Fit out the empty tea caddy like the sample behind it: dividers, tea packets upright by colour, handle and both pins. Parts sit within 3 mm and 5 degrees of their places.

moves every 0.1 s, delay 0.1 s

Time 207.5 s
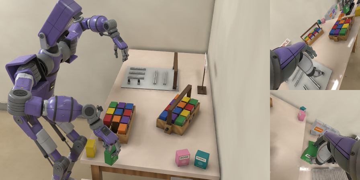C532 R473740500500600500583500445034t515523624i524572625m507572625r490543556e381674503 L481710685500600500428500570054t515488624i524419625m506419625r490460566e404675747

B504529449
B504525455
B503522462
B502517471
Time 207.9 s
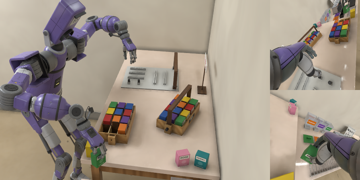C532 R457740496500600500573500432034t516522624i524572625m507572625r490543556e365674515 L495710678500600500440500580054t515488624i524419625m506419625r490460566e433675752

B501511481
B500505490
hold
Rt501519495m499491498
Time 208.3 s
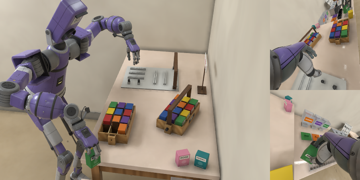C532 R453740495500600500571500429034t516523624i524572625m507572625r490543556e362674518 L498710675500600500443500582054t515488624i524419625m506419625r490460566e439675752

hold
hold
R501487504500496500500
R501473509500493500500
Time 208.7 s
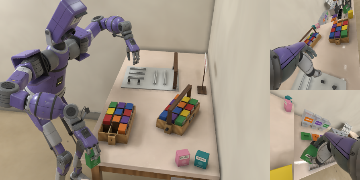C532 R453740495500600500571500430034t515523624i524572625m506572625r490543556e362674518 L498710676500600500443500582054t515488624i524419625m506419625r490460566e439675752

R503467521500490500500
R505470533500488500500
R507477541500487500500
R508482547501487500500e503489502
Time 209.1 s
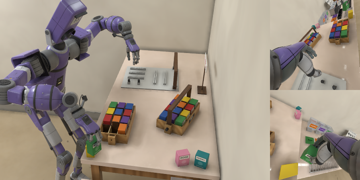C532 R455727506500600499581499442034t515523624i524572625m506572625r490543556e360671519 L498710676500600500443500582054t515488624i524419625m506419625r490460566e439675752

R508489550501487501500
R508493551500487500500
R509497550500487500500
R509500551501487500500
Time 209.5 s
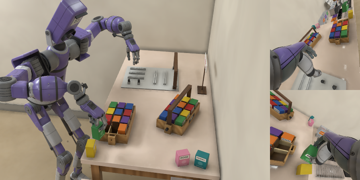C532 R459722530500600499592500461034t515523624i524572625m506572625r490543556e364667519 L498710676500600500443500582054t515488624i524419625m506419625r490460566e439675752

R508503550501487500500e519493502
R508506548501487500500e520493502
R507511540501489500500
R504516528500492500500
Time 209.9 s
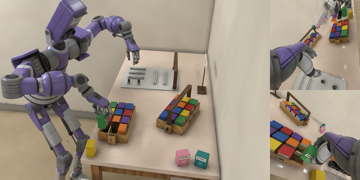C532 R462724549500600500597500477034t515523624i524572625m506572625r490543556e370665520 L498710676500600500443500582054t515488624i524419625m506419625r490460566e439675752

R502519515500494500500t500519495
R501519505
R500513501
hold
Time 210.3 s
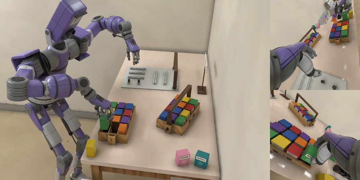C532 R463732554500600500599500484034t514523624i524572625m506572625r490543556e375668520 L498710675500600500443500582054t515488624i524419625m506419625r490460566e439674752

hold
hold
R500501499
R500502499
R500503499
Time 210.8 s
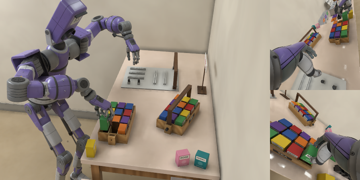C532 R463733554500600500599500484034t514523624i524572625m506572625r490543556e375669520 L498710676500600500443500582054t515488624i524419625m506419625r490460566e439674752

R500504499
R500504500
R500505500
R500506500
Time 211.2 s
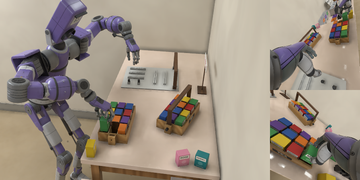C532 R463735554500600500599500484034t514523624i524572625m506572625r490543556e375670520 L498710676500600500443500582054t515488624i524419625m506419625r490460566e439674752

R500506500
R500505500
R500505500
R500506500
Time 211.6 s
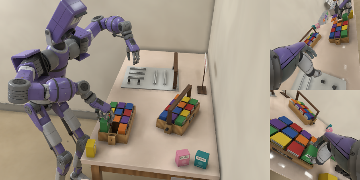C532 R463737554500600500599500484034t514523624i524572625m506572625r490543556e376671520 L498710676500600500443500582054t515488624i524419625m506419625r490460566e439674752

R500506500
R500505500e503499501
R500505500
R500505500
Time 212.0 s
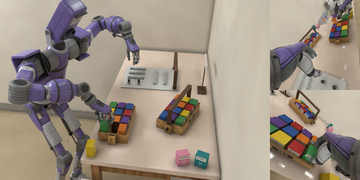C532 R463739554500600500599500484034t514523624i524572625m506572625r490543556e376671520 L498710675500600500443500582054t515488624i524419625m506419625r490460566e439674752

R500506500
R500506500
R500506500
R500506500
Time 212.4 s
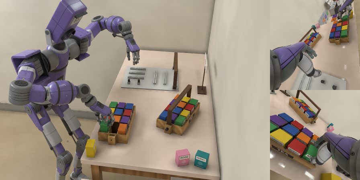C532 R463742554500600500599500484034t514523624i524572625m506572625r490543556e377673519 L498710676500600500443500582054t515488624i524419625m506419625r490460566e439675752

R500505500
R500505500
R500505500
R500506500
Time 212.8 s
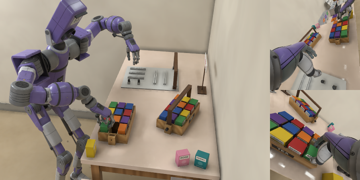C532 R463744554500600500599500483034t514523624i524572625m506572625r490543556e377674519 L498710676500600500443500582054t515488624i524419625m506419625r490460566e439675752

R500506500
R500506500t502519495i499491498
R500505500
R500504500
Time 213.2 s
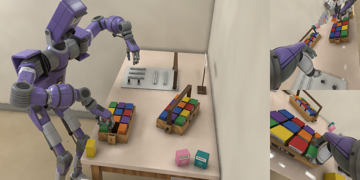C532 R463747554500600500599500484034t514523624i523572625m506572625r490543556e378675519 L498710676500600500443500582054t515488624i524419625m506419625r490460566e439675752

hold
hold
R500500500
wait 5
R500501500t501510498i500495499m500495498
Rt500501500i500499500m500499500
Rt500499500i500501500m500501500
Rt500499500i500502500m500502500
R499500499t500498500i500502500m500502500
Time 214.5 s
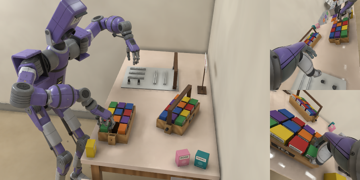C532 R463747554500600500599500484038t514521624i524573625m506573625r490543556e378676519 L498710676500600500443500582054t515488624i524419625m506419625r490460566e439675752

R499497500t500498500i500503500m500503500
R500488500t500491500i500508500m500508500r500498504
R500480499t500487500i500513500m500513500r500497506
R497475492t500484500i500515500m500514500r500497507
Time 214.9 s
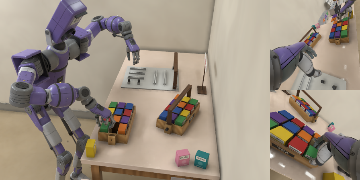C532 R463744554500600500599500484049t514516624i524579626m506579625r490542558e377675519 L498710675500600500443500582054t515488624i524419625m506419625r490460566e439675752

R493476484500499501500i500510500r500499505
R486481471500498501500r500500504
R481487460500497500500t501498500e462499498
R478493456500497500500r500500502e460502500 Le500499500
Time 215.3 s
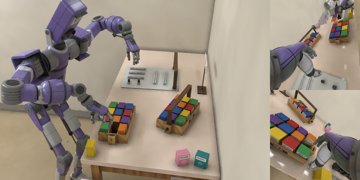C532 R458735545499600500599501486074t514502624i524591626m506591625r490540565e369671519 L498710676500600500443500582054t515488624i524419625m506419625r490460566e439675752

R478497455500497500500e465505503
R480504459501497500500
R484508466
R489515478500499500500
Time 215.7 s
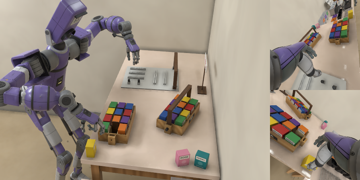C532 R449735526500600501599500490074t515502624i524591626m506591625r490540566e353673519 L498710676500600500443500582054t515488624i524419625m506419625r490460566e439675752

R494518489499499500500
R498513496
hold
hold
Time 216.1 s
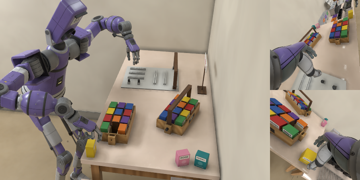C532 R447740522500600500600500491074t515502624i524591626m506591625r490540566e350676519 L498710676500600500443500582054t515488624i524419625m506419625r490460566e439675752

hold
R500507501500499500500t500505500i500495500m500494500
R501513501t500511500i500490500m500489500
R500515500t500512500i500489500m500488500
R500514500t500511500i500489500m500488500
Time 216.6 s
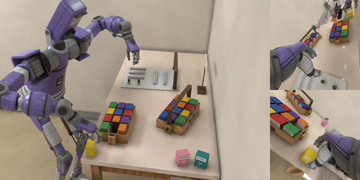C532 R447743522500600500600500492065t515506625i524587626m506586625r490540566e351677519 L498710676500600500443500582054t515488624i524419625m506419625r490460566e439675752

R500509500t500510500i500488500m500488500
R500504500t500509500i500488500m500495500
Rt500509500i500494500m500495500
Rt500499499i500500499m500498499
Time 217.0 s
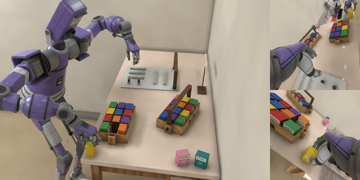C532 R447747522500600500600500492038t515519625i524572626m506572626r490540566e351678519 L498710676500600500443500582054t515488624i524419625m506419625r490460566e439675752

Rt500503499i499498499m500496499r500500499
Rt500507498i499495499m500494498r500500497
Rt501510498
Rt501512498i500494499m500494498r500500497
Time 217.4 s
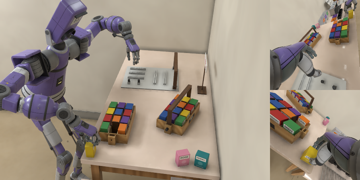C532 R447747522500600500600500492037t515519624i523571625m506571625r490540565e351678519 L498710675500600500443500582054t515488624i524419625m506419625r490460566e439675752

R500498500i500494499m500494499r500500497
R501487501
R503474503500501500500r500500497e499489500
R508464509m500494498r500501497
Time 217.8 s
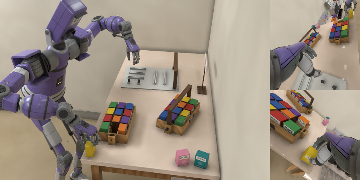C532 R447745522500600500600500492035t515520624i524570625m506570625r490540561e351678519 L498710675500600500443500582054t515488624i524419625m506419625r490460566e439675752

R514461515500502500500
R520465522r500501497
R525469527500502500500
R528476530500502500500
